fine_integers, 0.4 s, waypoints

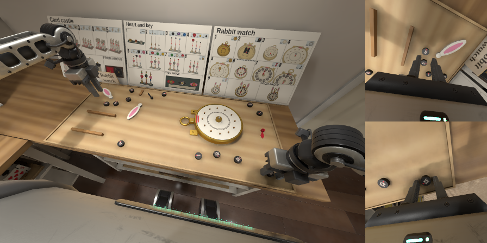R 263 -252 23, 0 0 -100, -10 -99 0, 35. L 469 456 90, 0 0 -100, 99 14 0, 26. Base. Head 10 53. Camera 113 13 440, 59 10 -80, 17 -98 0
26277,-25243,2300,31342,-1643,53,3543,46871,45649,9010,20608,23702,39,2582,0,0,0,1754,9276

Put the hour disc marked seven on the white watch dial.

26277,-25243,2300,31349,-1635,62,43,46848,45686,8988,20608,23702,39,2582,-15,1,-2,1752,9274
